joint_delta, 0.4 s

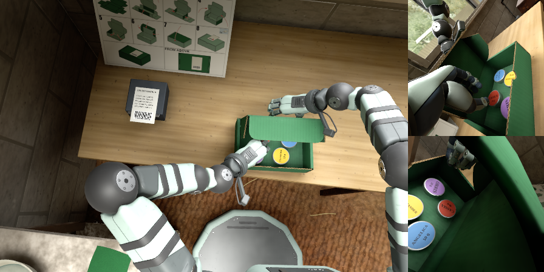R joints 118 -13 -12 75 -55 -18 -44, 539 -26 103, 0 -2 -100, 13 99 -2, 70, tips 12 -2 104, 18 81 106, 3 80 105, -11 81 102. L joints 123 37 25 135 -15 30 -80, 418 60 120, 23 -25 -94, -61 71 -34, 20, tips 13 -23 104, 17 -56 105, 3 -56 105, -10 -56 102. Torso joints 681. Base. Camera 252 225 1040, 22 -1 -97, 2 -100 1

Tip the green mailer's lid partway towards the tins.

R459506502479508517486499t500500500i501500499m500500500r500500500 L618503447330584151522499t500500500i500500500m500500500r499499500 T499 B500500500
